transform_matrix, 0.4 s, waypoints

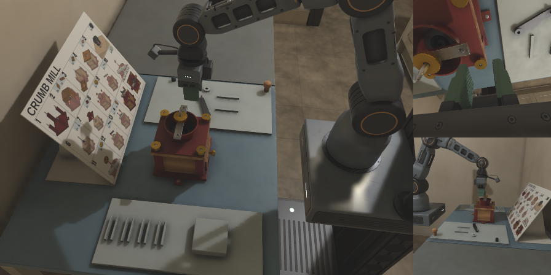R 502 -25 198, 0 0 -100, -5 -100 0, 29. Base. Camera 399 614 782, 7 -64 -77, -99 -12 2
matrix: 0.999 -0.049 -0.003 0.502 -0.049 -0.999 -0.003 -0.025 -0.003 0.003 -1.000 0.198; gripper: 0.029
base: 0.000 0.000 0.000

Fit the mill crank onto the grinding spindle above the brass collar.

matrix: 0.844 0.537 -0.002 0.493 0.537 -0.844 -0.002 -0.055 -0.003 0.000 -1.000 0.173
